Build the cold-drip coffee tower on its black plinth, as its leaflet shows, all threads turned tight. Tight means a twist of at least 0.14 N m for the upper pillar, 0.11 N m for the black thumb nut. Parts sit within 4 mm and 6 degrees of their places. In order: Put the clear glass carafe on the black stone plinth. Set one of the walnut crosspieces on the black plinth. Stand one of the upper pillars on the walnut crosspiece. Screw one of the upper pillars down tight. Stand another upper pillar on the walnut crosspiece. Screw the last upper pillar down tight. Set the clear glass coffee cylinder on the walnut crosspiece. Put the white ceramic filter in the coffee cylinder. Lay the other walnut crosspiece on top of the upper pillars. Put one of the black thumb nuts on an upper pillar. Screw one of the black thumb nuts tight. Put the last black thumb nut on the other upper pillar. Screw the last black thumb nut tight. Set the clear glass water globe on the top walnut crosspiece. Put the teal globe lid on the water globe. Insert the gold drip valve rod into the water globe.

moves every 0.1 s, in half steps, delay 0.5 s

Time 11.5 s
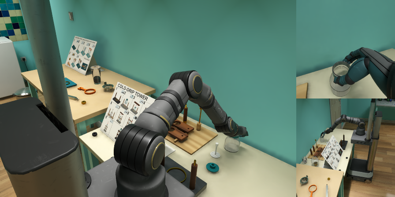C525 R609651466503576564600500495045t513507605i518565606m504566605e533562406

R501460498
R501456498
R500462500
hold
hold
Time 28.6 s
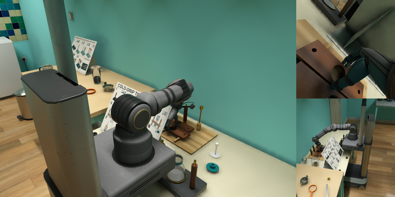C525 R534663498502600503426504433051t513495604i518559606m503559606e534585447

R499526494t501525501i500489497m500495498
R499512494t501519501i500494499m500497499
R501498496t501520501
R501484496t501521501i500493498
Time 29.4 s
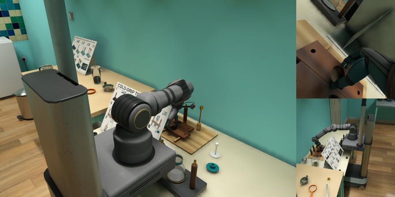C525 R534663498501600502426502433044t512496604i517552604m503554604e534586448

Rt499505500i501505504m500500502
Ri501503503m500498502
Rt500506500
Rt500507500i500496500m500495500
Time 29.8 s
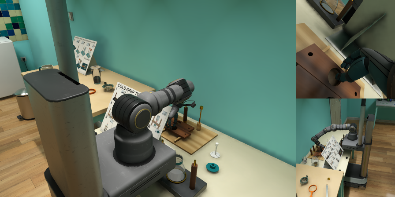C525 R534660498498600499426498433017t513518605i517544602m504551603e534585448

Rt500504500i500501500m500503500
Rt500497500i500515501m500512500
Rt500492500i500516500m500515500
hold
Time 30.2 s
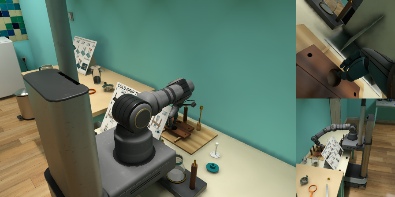C525 R534660498498600499426498433009t513524605i518545606m503546606e534585448

hold
R499508497501500498500
R496518495502498497500
R494528491503498495500
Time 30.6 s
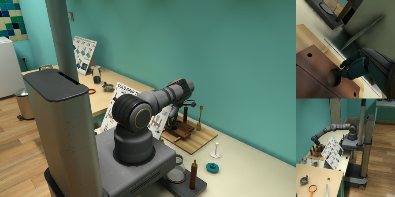C525 R534660498498600499426498433006t513527605i517545606m503547606e534585448

R492532490
R489526488
R482516483
R478506478
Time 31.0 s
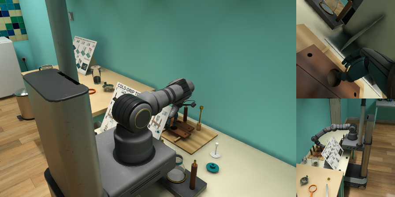C525 R534660497498600499426498433025t513520605i518558606m503558606e534585448

R476500475
R474498474
R475498476
R480498482
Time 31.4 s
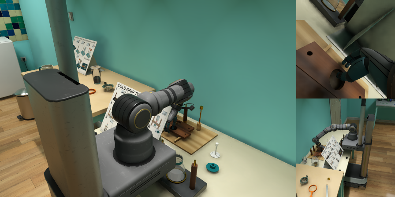C525 R533665496500600500427500432025t513520605i518558606m503558606e535585447

hold
R496500495
hold
hold
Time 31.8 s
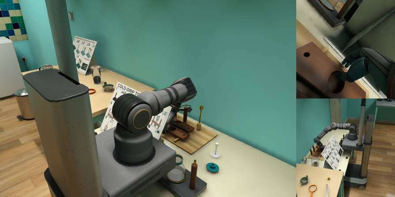C525 R529665492500600500427501432026t513520605i518558606m503558606e538582444

R504482501i500501500m500501500
R508466505t500494500i500506500m500506500
R517460514t500489500i500512500m500512500
R526468522t500484500i500516500m500516500
R532478528t500483500i500517500m500517500
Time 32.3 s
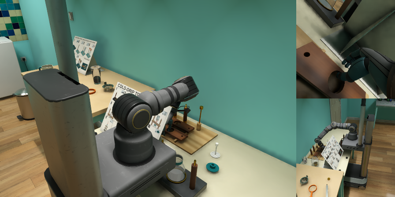C525 R527665491500600500427500432026t513520605i518558606m503558606e540580442

R533486529
R525492521m500506499
hold
hold
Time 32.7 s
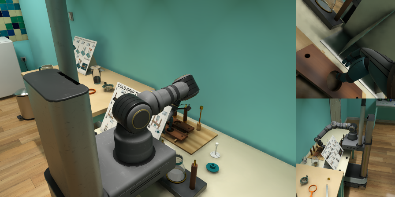C525 R528662491500600500427500432036t513515605i518564606m503564606e540579442

R501498498
hold
hold
hold
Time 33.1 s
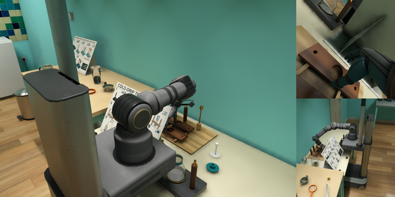C525 R533659496500600500427500432069t513499605i518580606m503580606e537581445

R500514500
R498528499
R498538499
R498538499
R501526498
R501514498
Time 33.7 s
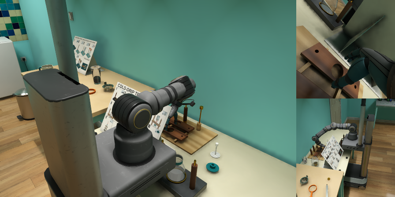C525 R533658496500600500427500432070t513498605i518581606m503581605e537581446

hold
hold
hold
Rt500501500i500499500m500497501
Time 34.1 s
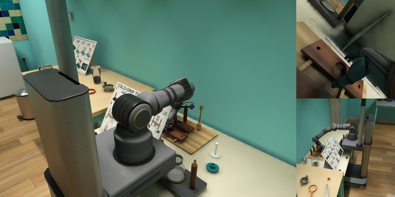C525 R533663496500600500427500432070t513498605i518581606m503581605e535585447

Rt500504500i500497500m500495501
Rm500495500
Rt500503500i500497500m500496500
Rt500503500i500497500m500495500
Rt500503500m500495500
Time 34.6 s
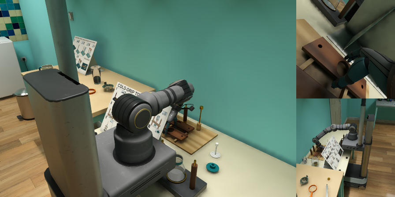C525 R533665496500600500427500432070t513498605i518581606m503581605e535586447

Rt500503500i500497500m500495500
Rt500503500i500497500m500500499
Rt500498500
Ri500497500
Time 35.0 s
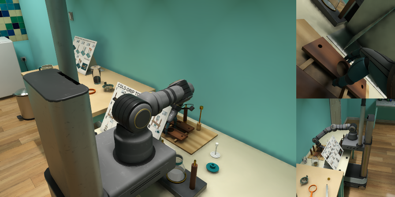C525 R533665496500600500427500432062t513502605i518578606m503576605e535586447

Ri500497500
Ri500497500
Rt500499500i500497500
Rt500499500i500496500
Rt500509500i500496499m500497500
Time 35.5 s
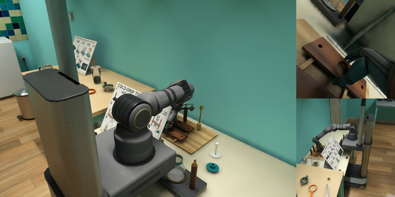C525 R533665496500600500427500432057t513503605i517573606m503573605e535586447

Rt501520500i500490499m500493500
R501496498t502529497i500485498m500491499
R500482500i500483498
R500466500t502527496i499481497m500490498
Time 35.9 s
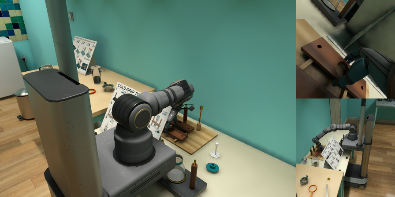C525 R533665496500600500427500432058t513501605i517570606m503573605e535586447

R501456498
R501458498
R501470498t501527496
hold
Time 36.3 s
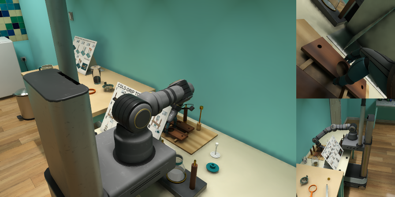C525 R533665496500600500427500432052t513505605i518570605m503571605e535586447

R501494498499500502500
hold
hold
R500498500
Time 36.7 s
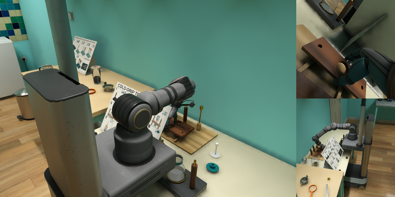C525 R533659496500600500427501432052t513505605i517570605m503570605e537582446

hold
R505488489
R515468469
R527444444
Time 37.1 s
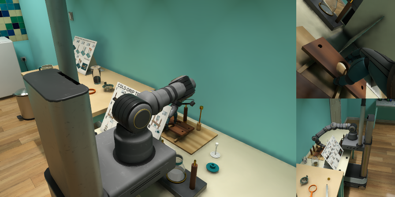C525 R533658496500600500427500432052t513505605i517570605m503570605e537581445

R536422423
R542410408
R545402403
R546400401
R546400401t500527496
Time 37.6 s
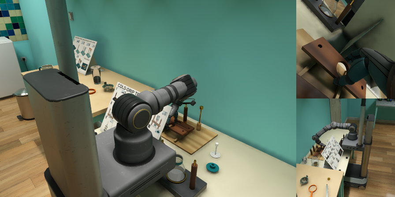C525 R534655494500600500427500432052t513505605i517570605m503570605e538579444

R547400399
R547400399
R548404398
R549412393499500502500
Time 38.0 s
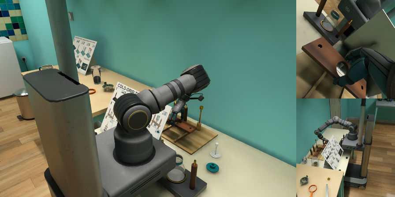C525 R541641480500600500427500432052t513505605i517570605m503570605e546566431

R553424387
R555440380
R558458375
R559474371
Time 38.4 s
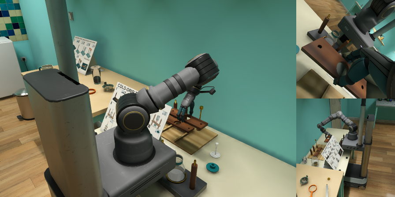C525 R548625464500600500427500432052t512505605i517570605m503570605e547552415

R562488369e476484427
R562494369e479492431
R562498369
R559500371
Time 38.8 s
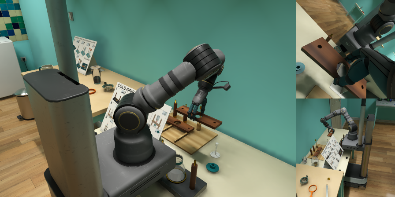C525 R557613445500600501426500432052t512505605i517570605m503570605e543542400

R553500384
R544500404
R531500434
R517500463
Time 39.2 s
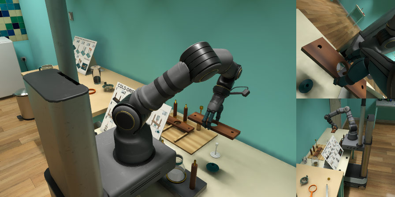C525 R566611427499600501426500432052t512505605i517570605m503570605e538538388

hold
hold
R502498501
hold
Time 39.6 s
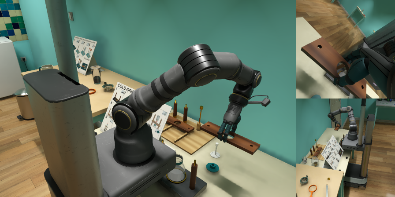C525 R575611407499600500426500432052t512505605i517570605m503570605e536538380

hold
B496506500
B488518500
B479530501
B472540501
B467547501
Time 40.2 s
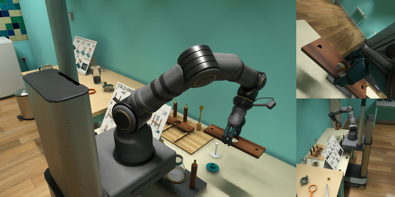C525 R577611402499600500426500432052t512505605i517570605m503570605e535538379

B465550500
B466549501
B469545501
B475537501
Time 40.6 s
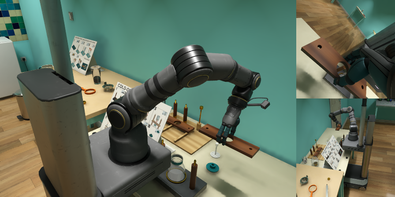C525 R570611404499600500426499432052t512505605i517570605m503570605e528538381

B482526500
B491513500
hold
hold
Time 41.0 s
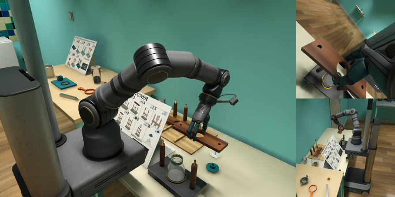C525 R545611410499600500427500432052t512505605i517570605m503570605e504538386

hold
hold
R497518501
R496538502t502527496i500481497
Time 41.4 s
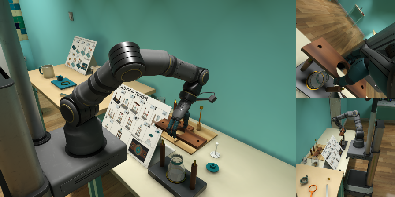C525 R531611414500600500427500432052t512505605i517570605m503570605e490538390

R496560502500502500500
R496570502
R498566503
R499554502
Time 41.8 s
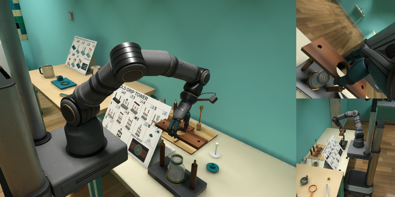C525 R532611413499600500427500432052t512505605i517570605m503570605e491538390

R499532502
hold
R500504500
hold
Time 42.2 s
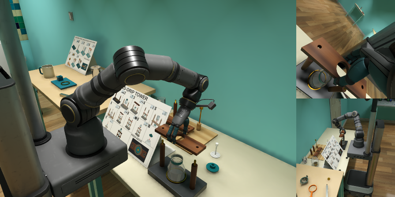C525 R531619414499600500426499432052t512505605i517570605m503570605e493541390

hold
R500500500
R500502500498504499500
R500506500
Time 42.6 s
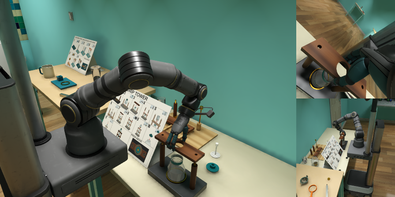C525 R531626414499600500426500433052t512505605i517570605m503570605e495544390

R500510500
R500514500
R500514500
R500514500t503527496
R500514500
R500514500
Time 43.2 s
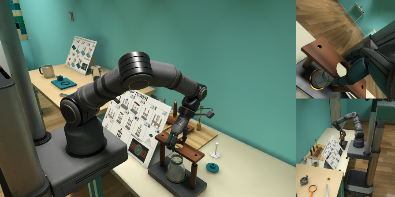C525 R531626414500600499425499433052t512505605i517570605m503570605e496544390

R500514500
R500514500
R500514500
R500514500
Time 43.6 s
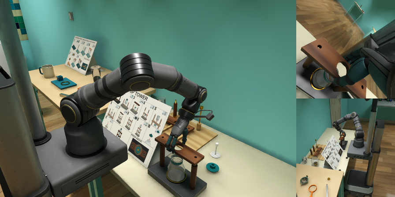C525 R531628414500600499425500434052t512505605i517570605m503570605e496545390

R500514500
R500514500
R500514500
R500512500
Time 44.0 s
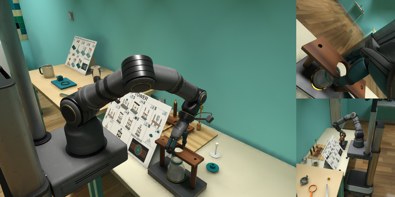C525 R531631414500600499425499434052t513505605i517570605m503570605e497546390

hold
R500500500
hold
hold
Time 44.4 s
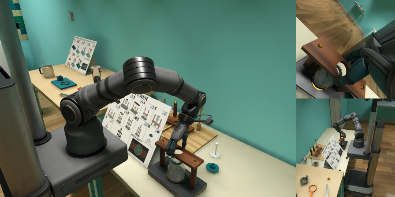C525 R531634414500600499425499434052t513505605i517570605m503570605e498547390

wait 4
R502500501e499492512
Re497480527
Re492472541
Rt501524497i500483497m501491498e491468547
Rt500511500i500492500m500496500
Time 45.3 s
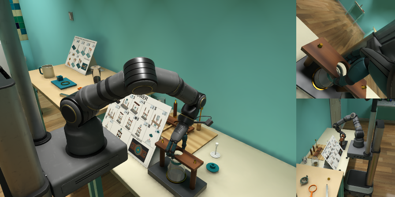C525 R531635413500600499425500434052t513505605i517569605m503570605e498548390

Rt500499500i500501500m500501500
Re498494511
Rt500499500i500502500m500502500
R501480503498498499500t500499500i500502500m500502500
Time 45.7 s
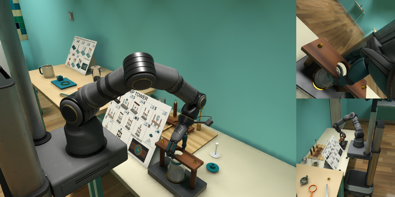C525 R531635414500600499425500434052t513505605i517569605m503570605e498545393

R499452504497496498500t500497500i500504500m500504500
R501430510489484488500t500493500i500510500m500509500
R498426518478468478500t500495500
R498432525471456468500t500498500m500506500
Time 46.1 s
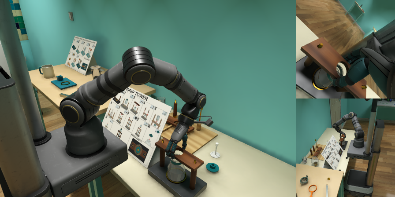C525 R531635414500600499425500434056t513502604i518571605m503571605e497543397

R497438527467450463500
R497438529468448462500
R497438529468446462500
R497436529471446461500
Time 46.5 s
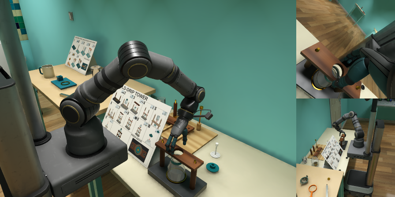C525 R531628414504600496428500431068t513497605i518578606m503578605e494539399

R497436529472446460500
R497432529474446459500
R498428532476446457500
R498424532477446458500
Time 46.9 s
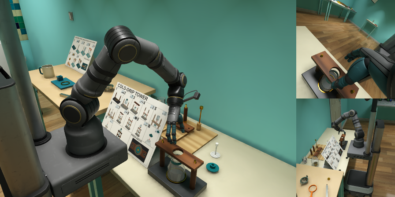C525 R532617418527595483450498413072t513497605i518582605m503582605e485529406

R499420533478446457500
R500414536482446455500
R502408537485446454500
R501398542489446452500
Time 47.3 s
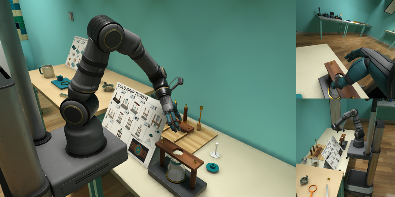C525 R532606423553583481478492403072t513497605i518582605m503582605e473522412

R503390543492448451500
R505382547495448453500
R506378549497450455500
R506374552497452457500
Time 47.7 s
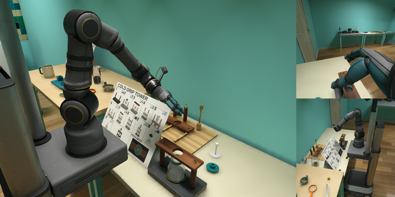C525 R533592429576565493505483402072t513497605i518582605m503582605e456517415

R508374553498454460500e433522475
R508380563498454467500e463512461
R512390575496450473500e484504463
R516408595496446485500
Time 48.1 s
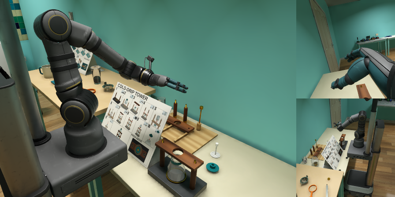C525 R533576436589545512526475407072t513497605i518582605m503582605e433518417

R520430611493442496500
R521456627493442507500
R524476634493442514500
R523492638491442518500
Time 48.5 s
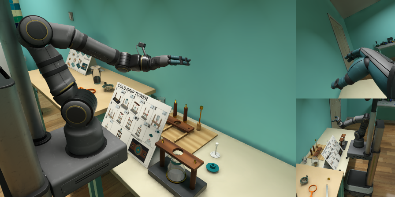C525 R534552447589523539545465418072t513497605i518582605m503582605e420522413

R525502639488442521500
R525516636484442521500
R524534634479444524500
R523560624472448524500
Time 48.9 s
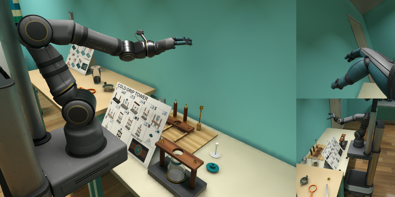C525 R537541466573523564567461437072t513497605i518582605m503582605e422521410

R521584610466452526500
R518604592462458525500
R516618578459462526500
R514626569457466524500
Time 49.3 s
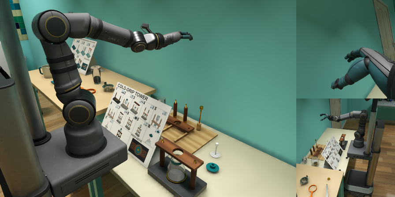C525 R539541487550533580585465461072t513497605i518582605m503582605e435517411

R512630568455468521500e567530580
R511630567453472517500e555538594
R509628566452472511500e548548601
R509628566450474507500e544558604
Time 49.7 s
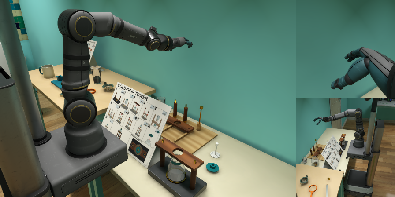C525 R541556506518555581597475495072t513497605i518582605m503582605e452517415

R510628564448474502500
R507628565449476497500
R506626564448478492500
R503618560450482488500
